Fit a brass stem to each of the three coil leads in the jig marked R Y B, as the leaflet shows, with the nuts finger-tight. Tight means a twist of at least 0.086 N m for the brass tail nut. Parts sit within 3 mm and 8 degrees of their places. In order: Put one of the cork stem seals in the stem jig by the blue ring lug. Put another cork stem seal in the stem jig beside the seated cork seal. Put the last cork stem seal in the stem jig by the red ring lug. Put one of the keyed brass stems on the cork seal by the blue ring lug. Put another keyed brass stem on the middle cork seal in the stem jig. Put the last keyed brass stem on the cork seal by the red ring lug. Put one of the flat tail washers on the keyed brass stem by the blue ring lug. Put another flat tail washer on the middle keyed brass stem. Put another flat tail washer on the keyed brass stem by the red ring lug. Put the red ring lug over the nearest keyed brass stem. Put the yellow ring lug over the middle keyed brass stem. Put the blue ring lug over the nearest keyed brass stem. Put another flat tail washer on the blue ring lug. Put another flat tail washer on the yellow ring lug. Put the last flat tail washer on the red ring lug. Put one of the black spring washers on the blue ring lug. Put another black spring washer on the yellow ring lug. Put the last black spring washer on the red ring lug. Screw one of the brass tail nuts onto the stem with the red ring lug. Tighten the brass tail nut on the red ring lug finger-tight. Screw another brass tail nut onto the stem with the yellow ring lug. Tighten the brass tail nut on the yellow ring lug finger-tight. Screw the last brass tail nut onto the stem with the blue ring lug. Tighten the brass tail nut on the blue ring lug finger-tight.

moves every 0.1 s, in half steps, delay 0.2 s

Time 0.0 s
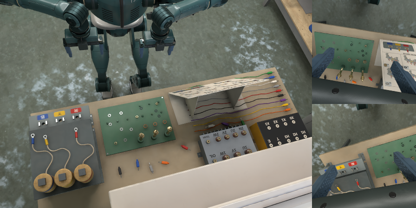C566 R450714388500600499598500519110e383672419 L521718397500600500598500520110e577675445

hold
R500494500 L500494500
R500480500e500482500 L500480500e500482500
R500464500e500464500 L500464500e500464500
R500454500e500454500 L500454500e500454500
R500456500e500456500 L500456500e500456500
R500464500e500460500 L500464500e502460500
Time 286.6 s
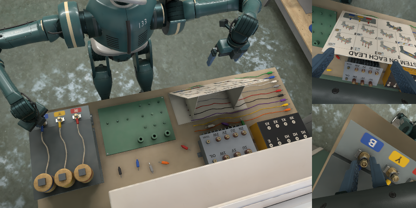C566 R399772332497600509542493591022e358711388 L588707386500600500596500527110e614683449

R500500500501390490500
R500500500501390490500
R500500500501390492500
R500500500501392492500
R500500500503392490500
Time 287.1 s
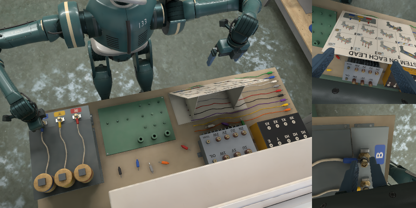C566 R399772332497600509446491584022e357710388 L588707386500600500596500527110e614683449

R500500500503392490500
R500500500503390490500
R500500500501390490500
R500500500501392490500
R500500500501390490500
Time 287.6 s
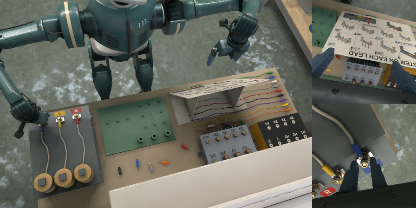C566 R399772332497600509400497499022e358711388 L588707386500600500596500527110e614683449

R500500500503390490500
R500500500503390490500
R500500500501392490500
R500500500501392490500
R500500500501390492500
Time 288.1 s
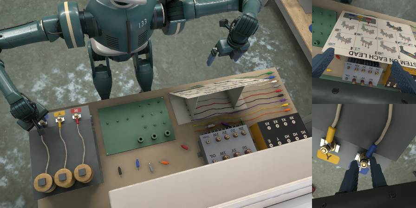C566 R399772332498600509456507411022e358711388 L588707386500600500596500527110e614683449

R500500500503390492500
R500500500503390490500
R500500500503392490500
R500500500501392490500
R500500500501390490500
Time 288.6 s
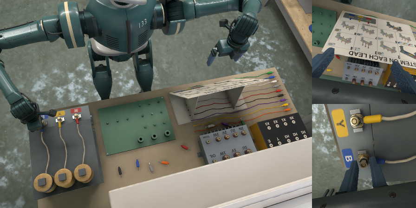C566 R399772332497600509544509411022e358711388 L588707386500600500596500527110e614683449

R500500500503390490500
R500500500503398492500
R500500500502436496500
R500500500500476498500
hold
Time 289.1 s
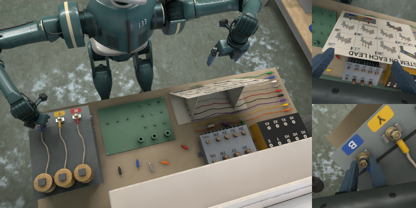C566 R399772332497600509599504483022e358711388 L588707386500600500596500527110e614683449

R500500500500500500486
hold
R500500500
hold
hold
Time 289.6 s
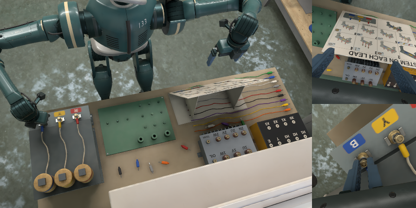C566 R399772332497600509599504488013e358711388 L588707386500600500596500527110e614683449

R500500500500500500495
hold
hold
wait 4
R498500500498546504500
R498500500499590508500
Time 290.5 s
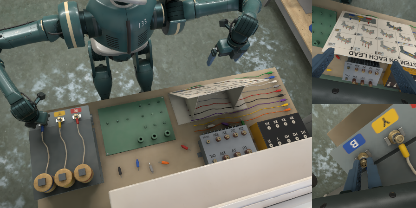C566 R399772332497600509599504488012e358711388 L588707386500600500596500527110e614683449

R500500500499608508500
R500500500499608510500
R500500500497608510500
R500500500497608510500
R500500500497610510500
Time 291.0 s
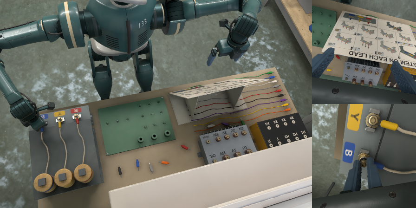C566 R399772332497600509559509420012e358711388 L588707386500600500596500527110e614683449

R500500500499610510500
R500500500499610508500
R500500500497610508500
R500500500497610510500
R500500500499608510500
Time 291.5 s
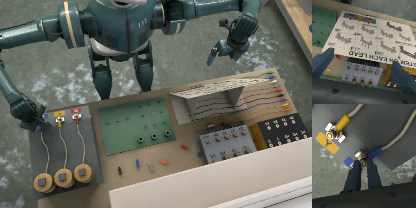C566 R399772332498600509463507407012e357711388 L588707386500600500596500527110e614683449

R500500500499608510500
R500500498499608510500
R500500498497610510500
R500500498497610510500
R500500500497610510500
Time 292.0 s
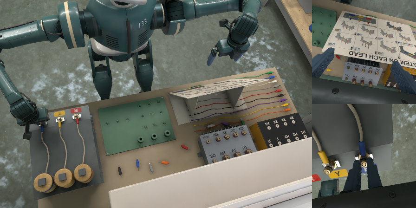C566 R399772332497600509402499481012e358711388 L588707386500600500596500527110e614683449

R500500500497608510500
R500500498497610510500
R500500498499610510500
R500500498499608508500
R500500500497610510500
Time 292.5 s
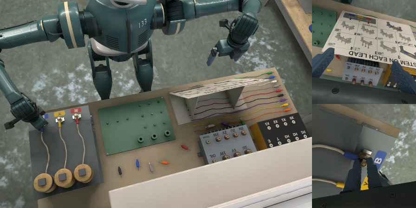C566 R399772332497600508432492573012e357711388 L588707386500600500596500527110e614683449

R498500500497610510500
R498500500499610510500
R500500500499608510500
R500500500499602510510
R500500500499564506500
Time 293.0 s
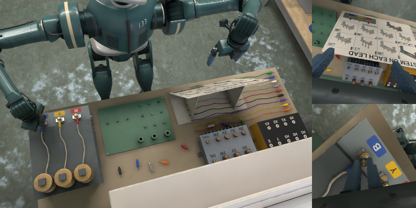C566 R399772332497600509526492596012e357711388 L588707386500600500596500527110e614683449

hold
R500500500500504500500
R500500500500492498500
R500500500502456496500
R500500500501414492500
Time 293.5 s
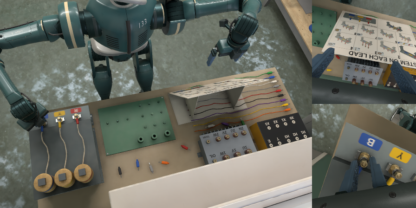C566 R399772332497600509560495580022e358711388 L588707386500600500596500527110e614683449

R500500500501394490500
R500500500503390490500
R500500500503392492500
R500500500501392492500
R500500500501392490500
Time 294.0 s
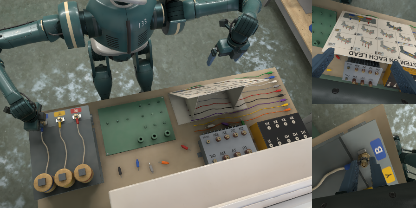C566 R399772332497600509483491598022e357711388 L588707386500600500596500527110e614683449

R500500500503390490500
R500500500503390490500
R500500500501390490500
R500500500501392490500
R500500500503390490500
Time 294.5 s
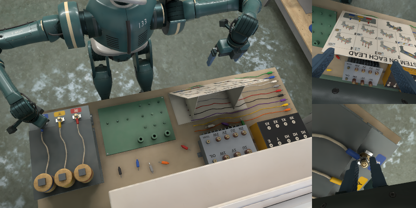C566 R399772332497600509408494538022e358711388 L588707386500600500596500527110e614683449

R500500500503390490500
R500500500501392490500
R500500500501392490500
R500500500501392492500
R500500500503392492500
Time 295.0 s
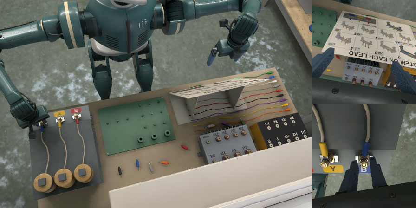C566 R399772332497600509419503442022e357711388 L588707386500600500596500527110e614683449

R500500500503390490500
R500500500503390490500
R500500500501390490500
R500500500501392490500
R500500500503392490500
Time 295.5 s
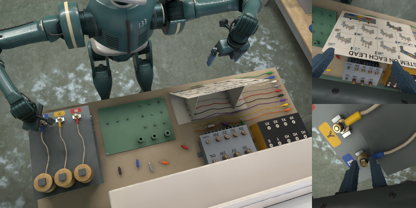C566 R399772332497600509505509401022e358711388 L588707386500600500596500527110e614683449

R500500500503392490500
R500500500503392490500
R500500500501392492500
R500500500501398492500
R500500500501434494500
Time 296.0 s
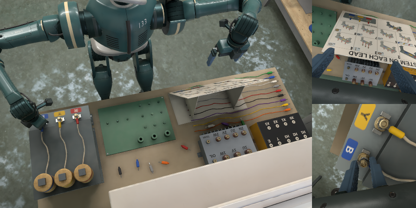C566 R399772332497600509587507451022e357711388 L588707386500600500596500527110e614683449

hold
hold
R500500500500500500484
hold
hold
